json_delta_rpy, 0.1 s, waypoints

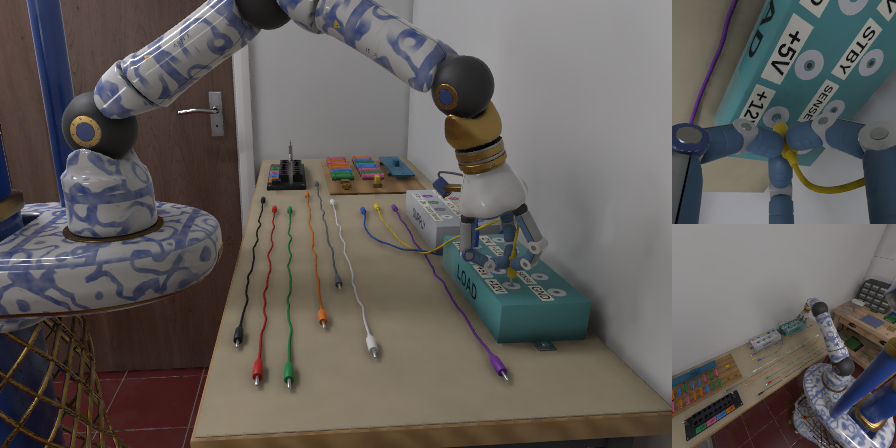R 657 -239 935, 34 0 -94, 94 0 34, 7, tips 0 -9 130, 12 4 133, -12 4 133. Base. Camera 366 -891 1215, 8 95 -31, 100 -8 0

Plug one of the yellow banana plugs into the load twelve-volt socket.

{"arm": {"position": {"x": 0.0, "y": 0.1, "z": -0.3}, "rotation": {"roll": -0.2, "pitch": -0.1, "yaw": -0.1}, "grip": 0.00, "thumb": {"thumb_x": 0.0, "thumb_y": 2.5, "thumb_z": -1.2}, "index": {"index_x": -11.4, "index_y": -3.4, "index_z": -6.8}, "middle": {"middle_x": 11.0, "middle_y": -3.5, "middle_z": -6.6}}, "base": {"forward": 0.8, "left": 0.6, "turn_left": 0.0}}
